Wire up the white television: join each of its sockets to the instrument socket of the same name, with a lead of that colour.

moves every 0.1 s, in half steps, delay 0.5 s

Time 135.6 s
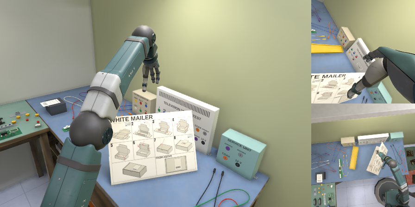C525 R498574451499600500536500593096t515488623i521606624m504606625e465569352

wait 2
Re498490493
Re496478486
R500500500e494470482
Re492466481
Re493460479
Re492456478
Re493454479
Re493452479
R501502498e492448481
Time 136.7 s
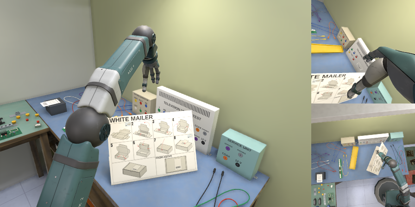C525 R498574451499600500536500593096t515488623i521606624m504606625e463564349

Re494448482
Re496450486
Re494452488
R500500500e496454489
Re496456492
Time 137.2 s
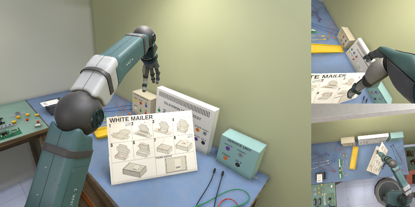C525 R498574451499600500536500593096t515488623i521606624m504606625e462551344

Re498456493
Re498456493
Re498456496
Re500460497
Re500466497
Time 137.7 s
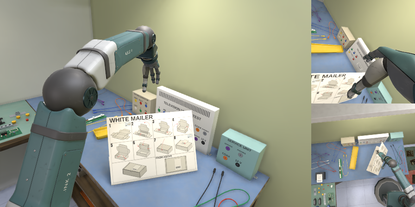C525 R498574451499600500536500593096t515488623i521606624m504606625e460538341

R500498500e498472499
Re500478500
Re500482500
hold
R500498500
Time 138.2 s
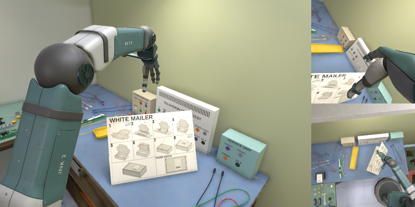C525 R498574451499600500536500593096t515488623i521606624m504606625e460527340

hold
hold
R501514508492492497500t500504501i500496501m500495500
R502532517488482493500t500512501i500488501m500488500
R503546525482476491500t500510501i500486501m500488500
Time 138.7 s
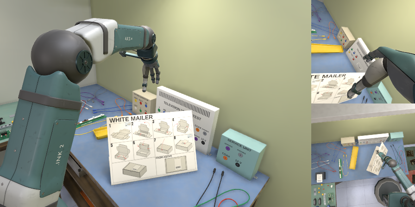C525 R498574451499600500536500593096t515488623i521606624m504606625e460523340

R502548527480474490500t500512500i500489500m500488500
R502550527481472492500t500511500i500489500m500488500
R502550527481472492500t500512500i500489500m500488500
R503552528481472492500t500512500i500490500m500489500
R503552528482472494500i500497500m500498500
R503550528482470494500t500502500i500497500m500496500
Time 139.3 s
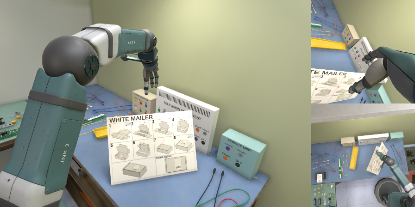C525 R499582455506599490523509597080t515499624i521592626m504595625e463529349

R503548525482470494500t500501500i500497500m500498500
R503546522484474495500t501512498i500489498m500493499
R502538520487478497500t500502500i500499500m500499500
R500522513494488498500
R499506504498496499500
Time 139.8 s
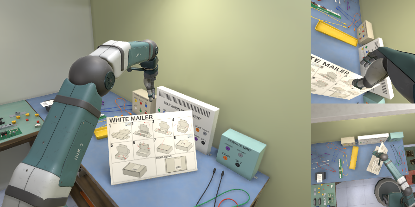C525 R500596462518595475498526597051t515515624i521580626m504581625e467543365

R500498497
hold
hold
R502510494496500502500
R503522487493500502500
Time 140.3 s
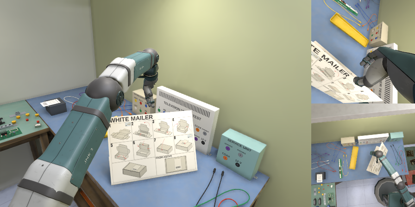C525 R501605467526591468481537591045t515518624i521577626m504578625e469555373

R505532484490500503500
R505536481488500503500
R506538479486500504500
R506536479486500504500
R505532481489500504500
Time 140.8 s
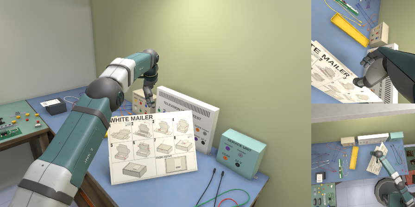C525 R501606465526591467481539590046t515517624i521577626m504578625e469555374

R504528485490500503500
R502516491
hold
hold
hold
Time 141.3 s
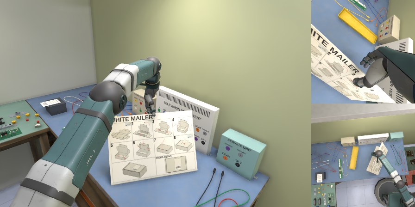C525 R502616460523587456479548585046t515517624i521577626m504578625e471559375

hold
Rt500505500i500494500m500495500
hold
Ri500494500m500495500
Rt500504500i500494500m500495500
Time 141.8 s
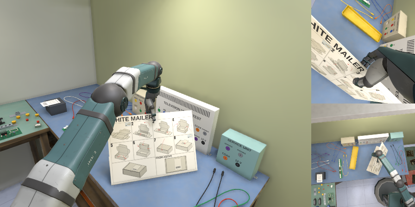C525 R502619458522586454479551584046t515517624i521577626m504578625e471560375

Rt500504500i500494500m500495500
Rt500504500i500494500m500495500
Rt500505500i500494500m500495500
Rt500505500i500494500m500495500
Rt500505500i500494500m500495500
Rt500505500i500493500m500495500
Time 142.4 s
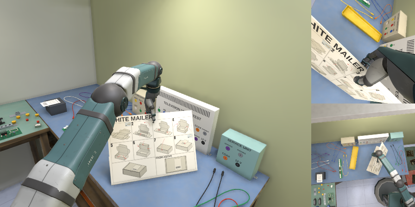C525 R502619458522586454479551584031t515523625i521568626m504570625e471560375

Rt500505500i500493500m500495500
Rt500505500i500493500m500495500
Rt500505500i500494499m500495500
Rt500505500i500497499m500495500
R501500498t500505500m500494500
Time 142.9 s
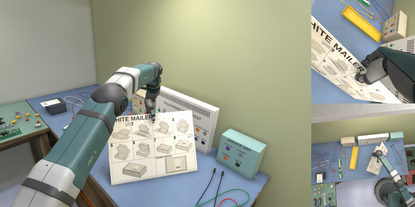C525 R502619458522586454479551584016t515530625i521559626m504562625e471560375

Rm500494500
Rt500506498i500495498m500499499
Rt501515494i499488495m500497497
Rt502523489i498483492m500494495
Rt502524489i498482492
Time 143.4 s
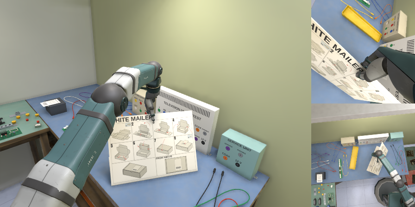C525 R502619458522586454479551584002t516536625i521552626m504555626e471560375

Ri497482492m501493497
hold
hold
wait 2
R501498498
R502492491
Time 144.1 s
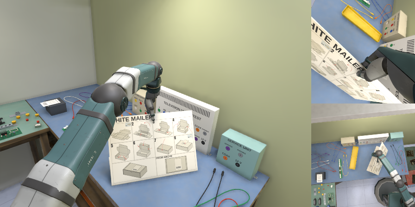C525 R502619458522586454479551584000t515539624i522551625m505552625e471559375

R505486481
R507480472
R506480469
R506480469
R508480468t503524489i497482491
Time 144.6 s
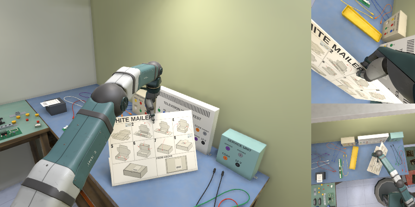C525 R503619458522586454479551584000t516539624i522551625m505552625e471558375

R508478471
R508476473
R505472481
R503468490
R501468496
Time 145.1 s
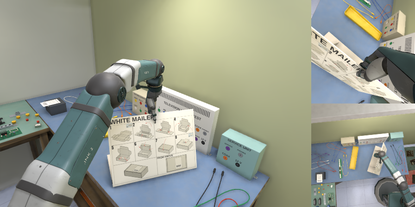C525 R505614450522586454479551584000t515538624i522550625m505552625e471548368

R500472497
R501482498
Rt504525489m500495497
hold
hold
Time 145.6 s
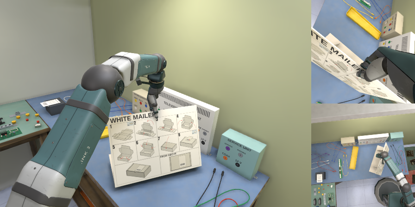C525 R506606445523586454479551584000t515538624i520550625m505552624e470543364

R481492505498488499500
R460484509500476497500
R447480509500468497500
R443482508498464496500
R439488506498464496500
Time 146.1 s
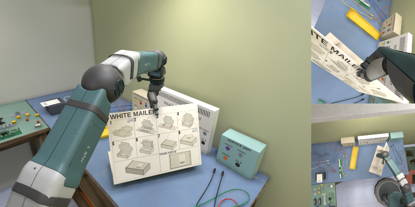C525 R506604445523586454479551584000t515538624i520550625m505552624e470543364

R438494502498464496500
R437498499498464496500
R438498497497466498500
R438500494497464498500
R439498493497464498500
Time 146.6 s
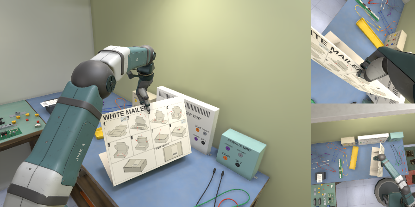C525 R493601448537585462457552574000t515538624i520550625m505552624e464540363

R441498491497464498500
R443498491497464498500
R446500488494464498500
R447498486494466498500t505525489m500496498
R450498486493466499500
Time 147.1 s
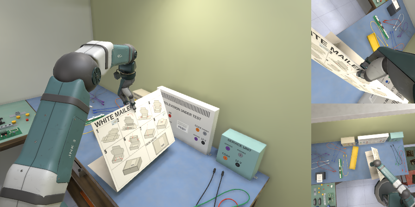C525 R476601448551583476436555554000t515538624i520550625m505552624e456536360

R451500484491466498500
R454498484490466500500
R457498484488466499500
R460498483488466499500
R461500482488464499500
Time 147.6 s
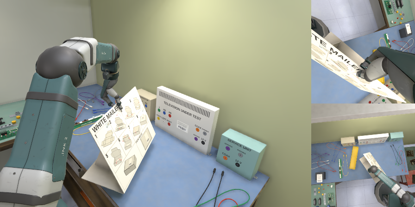C525 R462600445558581491424558527000t515538624i520550625m505552624e449533357

R465498483490466500500
R470498484489466501500
R474498485489466501500
R477500487489466501500
R483498486490466503500
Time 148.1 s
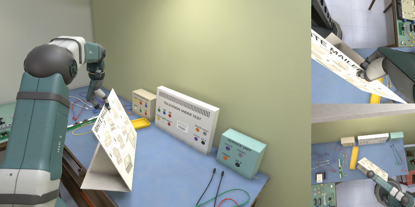C525 R450601441560580503420560495000t515538624i520550625m505552624e444532356

R484498488493466502500
R486498489495466503500
R489500491495466503500m500497499
R492506494496472502500
R494514495496480502500
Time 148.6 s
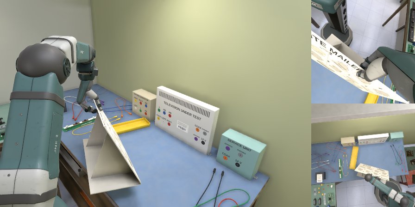C525 R443601438556581514427557463000t515538624i520550625m505552624e442532356

R495524496499490502500
R497534498500496500500
R498536499
R498538499
R497536495
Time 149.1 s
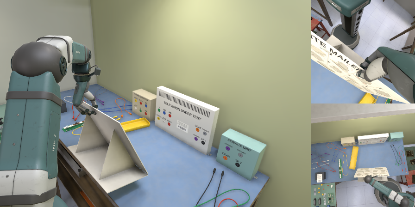C525 R440602436548584526438553442000t515538624i520550625m505552624e440531355

R492534491
R486528486
R482522481
R482518478t504525489i499481491m500498500
R485514480
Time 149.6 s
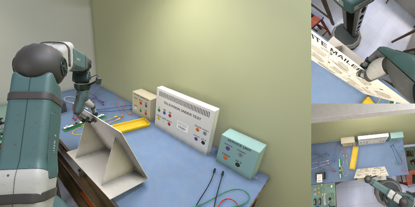C525 R440613436548584526439553441000t515538624i520550625m505552624e440532356

R490506490500500500500
hold
R498500499
hold
R500502500t502519492i498485493m500498499
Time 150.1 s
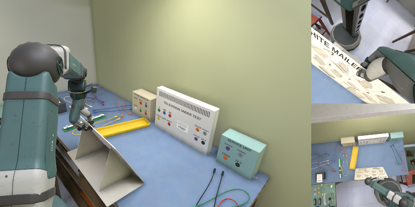C525 R436619431548583527440554441000t516539624i521551626m504552625e438531354

Rt501506498i500495498m500499500
R500500500t500499500i502501500m500501500
Rt502497500i503503500m500504500
Rt501496500i501506500m500506500
Rt500484500i500518500m500513500
Rt499480500i500519500m500516500
Rt499486500i500516500m500515500
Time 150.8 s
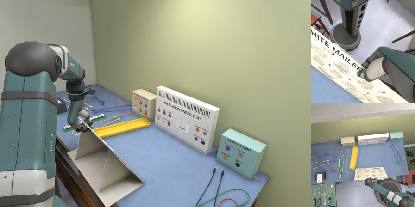C525 R435619431548583527440554441000t515538624i519552626m504552625e438530354

Rm500510501
Rt500499500
Rm500502500
hold
hold
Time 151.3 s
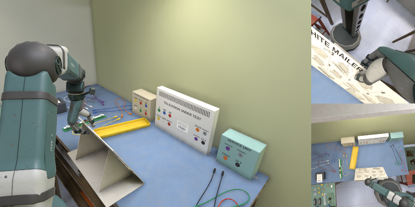C525 R435619431548583527440554441033t515521624i521570626m504568625e438531354

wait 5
R500496497
R490474487
R481448480501502498500
R480436477504506498500
R486440482506510499500
R495452493508518499500
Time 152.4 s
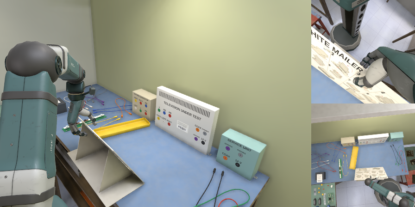C525 R435619431548583527440554441042t515518624i521575626m504575625e438530354

R505464504513526500500
R511472509514530501500
R513474510514530501500
R510478510513526503500
R507480508512522501500
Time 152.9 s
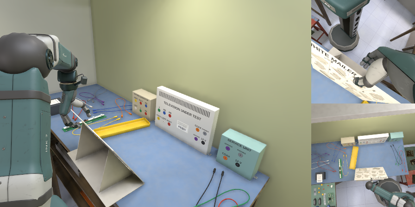C525 R431604426551582526436557449042t515518624i521575626m504575625e438525345

R505488504
R503496500502504501500
hold
R500500500500500500500
hold
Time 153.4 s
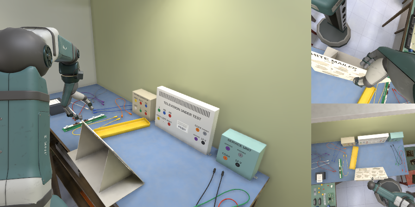C525 R434597429556580523425561474042t515518624i521575626m504575625e440523341

B500500496
B500500489
B500500481
B500500474
R503500500 B500500467
B500500460
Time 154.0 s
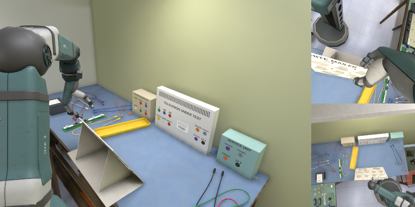C525 R435597429557579522424561476042t515518624i521575626m504575625e440523341

B500500453
B500500447
B500500442
R501500498 B500500436
B500500432
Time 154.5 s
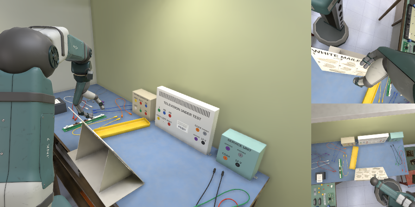C525 R449597428559579516422561485042t515518624i521575626m504575625e445523340

B500500428
B500500424
B500500421
R501500498 B500500419
B500500417
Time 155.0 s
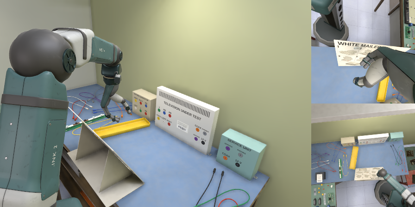C525 R479597421561579502421561503042t515518624i521575626m504575625e455522336

B500500418
R500498500 B500500418
B500500417
B500500419
B500500421
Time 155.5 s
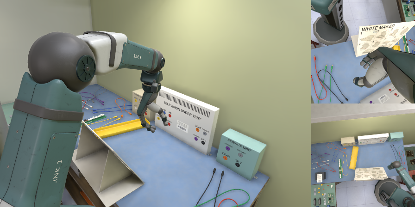C525 R515597402559579484425561526042t515518624i521575626m504575625e466522328

B500500425
B500500427
B500500431
B500500436
B500500442
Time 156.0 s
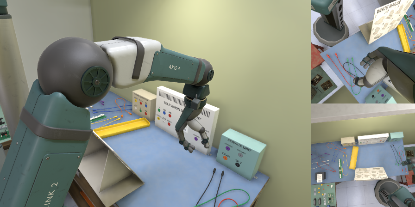C525 R543597372551579467437561548042t515518624i521575626m504575625e475523317

B500500448
B500500454
R499500502 B500500460
B500500467
B500500475
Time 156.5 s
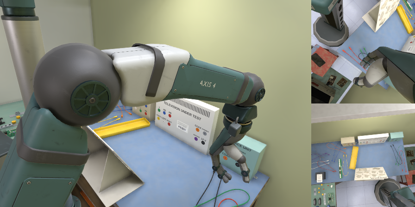C525 R559597342541579455451561563042t515518624i521575626m504575625e479523306

B500500482
R499500502 B500500489
B499500496
B495500500
B487500501
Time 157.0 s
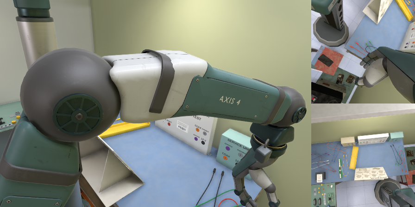C525 R564597324534579450460561569042t515518624i521575626m504575625e480523299

B478500501
B470500500
B463500500
B457500500
B450500500
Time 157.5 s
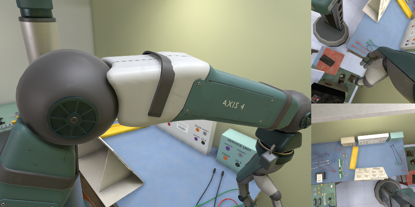C525 R563597323533580449462560570042t515518624i521575626m504575625e478523300

B444500500
B440500500
B436500500
B433500500
B431500499
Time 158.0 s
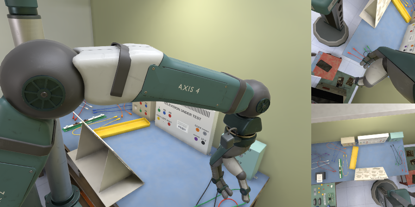C525 R548597338533580449462561570042t515518624i521575626m504575625e463523315

B430500499
B429500500
B430500500
B432500500
B436500500
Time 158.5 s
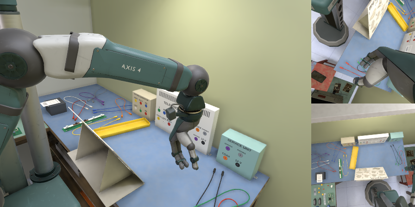C525 R522597363533579449462561570042t515518624i521575626m504575625e438523340

B440500500
B444500500
B449500500
B455500500
B462500500
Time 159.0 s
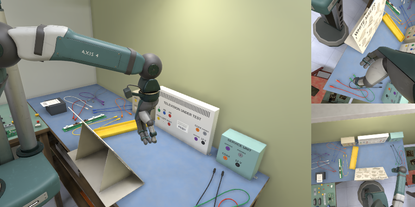C525 R495597389533579449462561570042t515518624i521575626m504575625e411523366

B469500500
B477500500
B485500499
hold
B499500502
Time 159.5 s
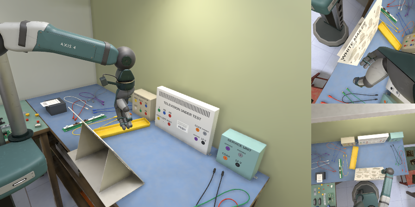C525 R476597408533579449462561570042t515518624i521575626m504575625e392523385

B501500508
B500500516
B500500523
R499500502 B500500529
B500500535
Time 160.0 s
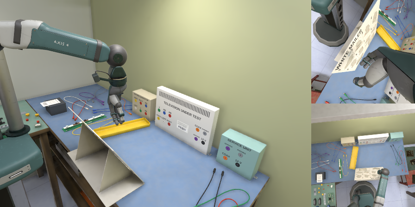C525 R472597413533579449462561570042t515518624i521575626m504575625e387523390

B500500541
R499498502 B500500547
B500500553
B500500558
R499500502 B500500563
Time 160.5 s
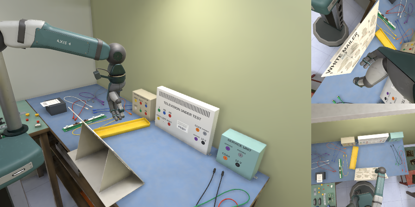C525 R469597425538579452455561566042t515518624i521575626m504575625e386523394

B500500567
B500500570
B500500574
B500500578
B500500580
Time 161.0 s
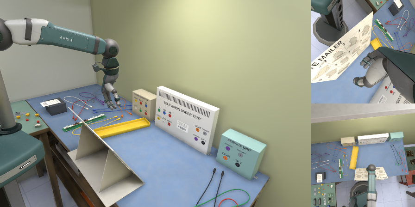C525 R458597451547579461443561555042t515518624i521575626m504575625e384523404

B500500581
B500500582
B500500583
B500500584
B500500584
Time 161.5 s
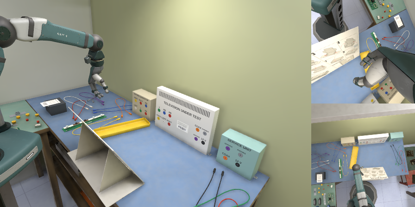C525 R435597482556579476429561537042t515518624i521575626m504575625e377523415

B500500583
B500500581
B500500579
B500500577
B500500575
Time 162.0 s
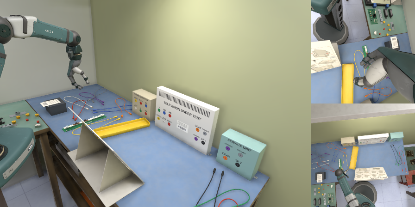C525 R401597506560579495421561513042t515518624i521575626m504575625e367523425

B500500570
B500500566
B500500562
B500500557
B500500551
